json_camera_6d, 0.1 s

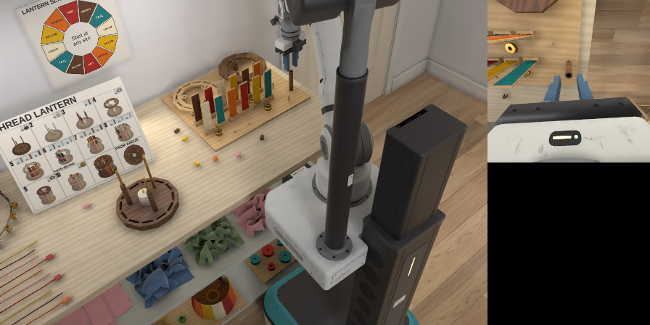R 174 -359 1662, 9 69 72, 75 -52 41, 30. Base. Camera 1092, -9 -69 -72
{"arm": {"position": [0.174, -0.359, 1.662], "rotation": [-0.658, -0.504, 0.560, 0.748, -0.522, 0.409], "gripper": 0.030}, "base": [0.000, 0.000, 0.000]}

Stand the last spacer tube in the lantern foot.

{"arm": {"position": [0.174, -0.356, 1.665], "rotation": [-0.658, -0.505, 0.559, 0.748, -0.523, 0.409], "gripper": 0.030}, "base": [0.000, 0.000, 0.000]}
